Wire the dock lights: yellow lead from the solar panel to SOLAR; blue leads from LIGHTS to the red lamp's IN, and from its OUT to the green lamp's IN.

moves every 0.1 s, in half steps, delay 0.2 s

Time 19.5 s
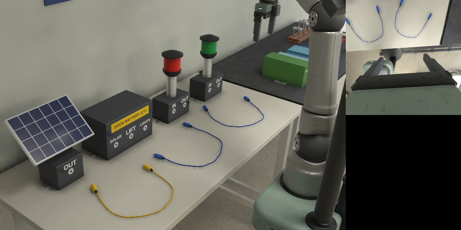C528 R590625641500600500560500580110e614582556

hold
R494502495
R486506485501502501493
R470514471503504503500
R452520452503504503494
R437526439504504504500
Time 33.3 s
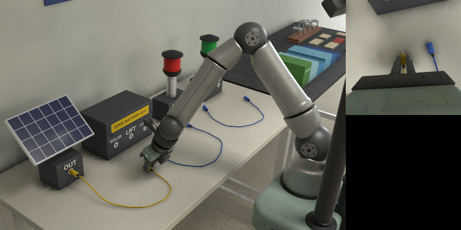C528 R486720563467589532569500572013e564601565

R451464531499492499500
R430484543500492500500
R428496546500494500500
R436496539501494501500
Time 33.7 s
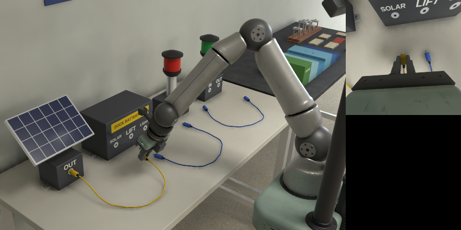C528 R480711567465589529565500576013e567600569

R454498528
R473500519
R488498508
hold
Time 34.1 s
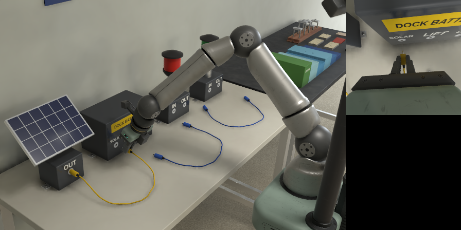C528 R466710575464589528561500579013e561607575

hold
hold
R493502507501498501500e499506510
R488502513
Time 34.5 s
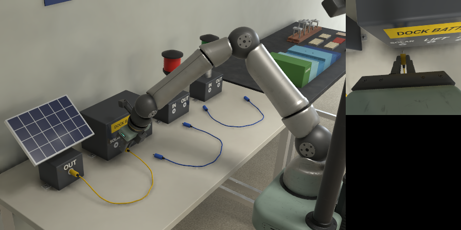C528 R465710576464589528562500579013e560608575

R484502515500500503500
R484500512
R485500511501500501500
R485500511501500501500
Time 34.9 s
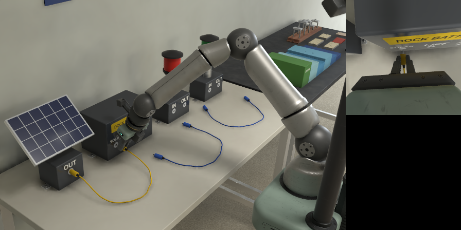C528 R462710579463588529561500579013e559610577

R482498514
R478498518502500504500
R476500518503500505500
R473500521
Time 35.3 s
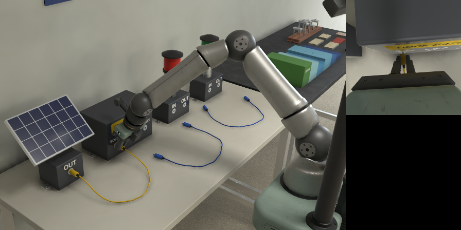C528 R460710580463589528561500579013e558612578

R478500518
hold
hold
R484500512
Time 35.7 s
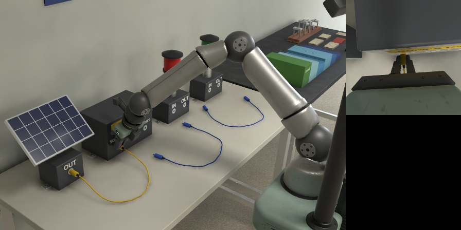C528 R459710581464589528561500579013e557613578

R491500508502500504500
R497500503501500501500
R503500497
R504500496500500500500
hold
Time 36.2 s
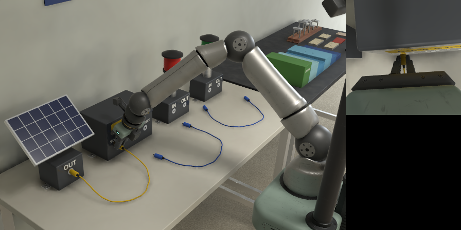C528 R459710581464589528561500579013e557612578

hold
R500500500500500500500
hold
hold
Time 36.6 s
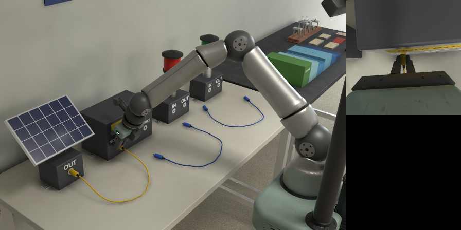C528 R459710581463589529561500579013e558612578

hold
R501500499500500500519
hold
hold
hold
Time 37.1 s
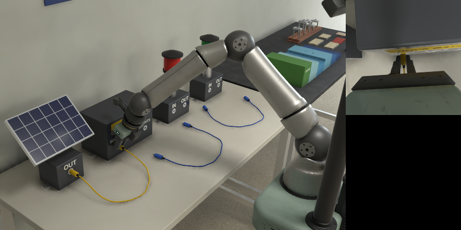C528 R459710581463589529561500579028e557612577

R500498500
R505490497499498499500
R512480492499496499506
R526464486500490500500
R541450480500486500500
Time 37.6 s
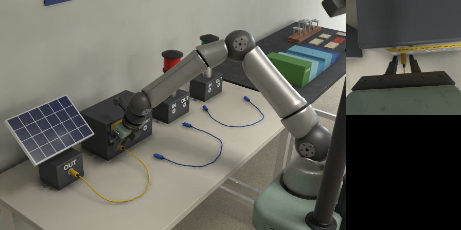C528 R460709580464589528561500579032e558611578

R569458489500490500500
R592482499500492500500
R604502504499494499500e574452488
R602514505499494499500e569460486
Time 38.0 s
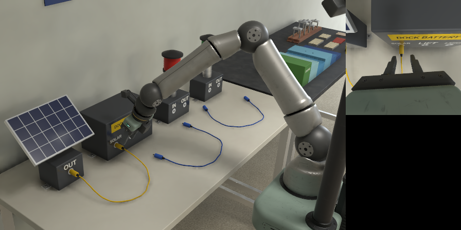C528 R470701577461589525555500584038e569602576

R592528504500494500500e551468481
R580538504500496500500e533478481
R555536504500496497500
R534526501
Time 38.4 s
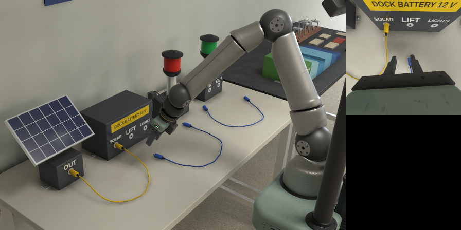C528 R492703578460589523550500586038e584592572

R514514499
hold
R500500500
R500500500
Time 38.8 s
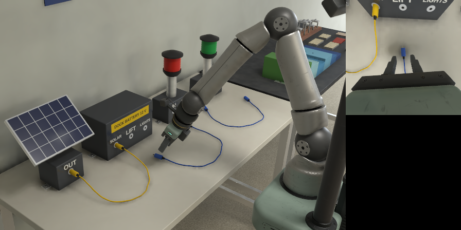C528 R500709578460589522549500587038e585591570

hold
R495510503
R490520505500500500495
R485536508
R479546511500500500495
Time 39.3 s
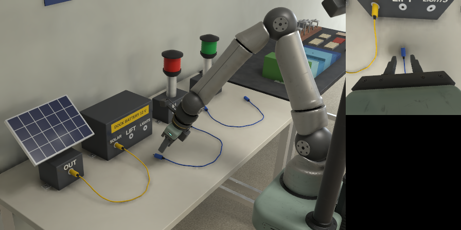C528 R500710579461589522549500587038e585591570

R479542511
R485530508
R495516503
R499506501
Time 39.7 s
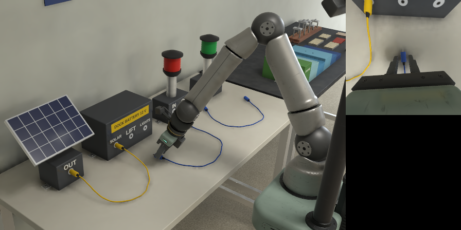C528 R496719581461589522549500587028e577597574

hold
R500500500500500500472
hold
hold
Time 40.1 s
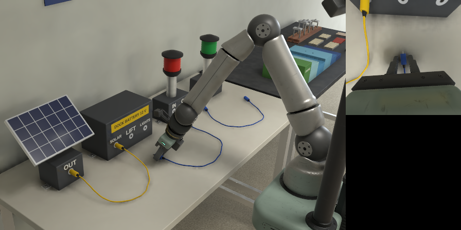C528 R495721581461589522549500587028e575598575

hold
hold
R500490500
R499478501500504500500
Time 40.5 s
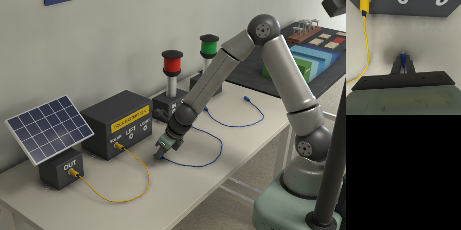C528 R495721581461589522549500587013e575598575

R498462514500510500500
R495450533500514500500
R488460559500514500500
R482480583500510500500
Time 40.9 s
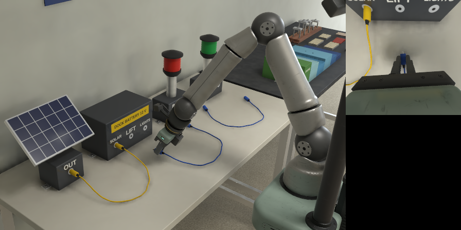C528 R495715584462589524553500585013e577596574

R481494590500508500500e504524549
R482496583499508501500
R485498562
R491500537501502501500
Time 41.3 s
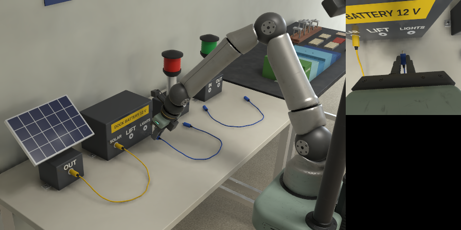C528 R491710601464589527560500580013e581598581

R497500519
hold
hold
hold
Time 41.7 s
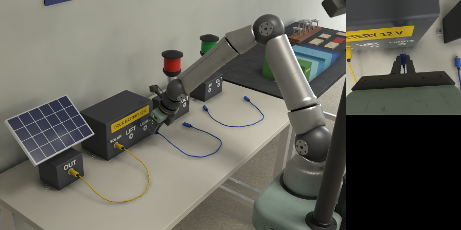C528 R489710608464589528561500579013e581601586

R493500505
R485500511501500501500
R482502514
R485502511501500501500
R487500512
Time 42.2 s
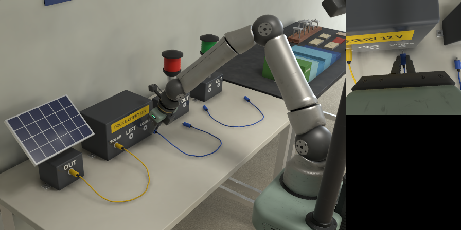C528 R488710609463589528561500579013e580602586

R485500511501500501500
R484498512
R481500515502500504500
R478500515
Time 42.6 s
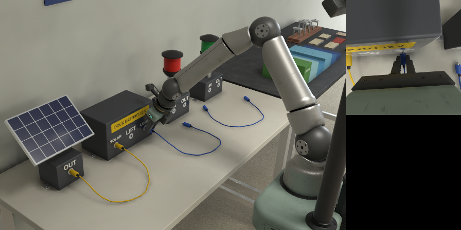C528 R485710612463588529561500579013e578603588

R478500515
hold
hold
R484500512
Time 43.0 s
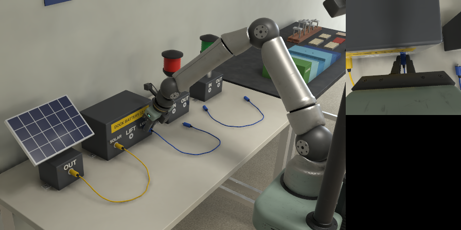C528 R484710612464589528562500579013e577605589

R491500508502498504500
R496500502501500501500
R503500497500500500500
hold
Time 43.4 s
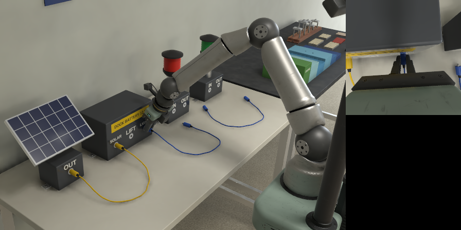C528 R484710612464589528561500579013e578604589

hold
R500500500500500500500
hold
hold
hold
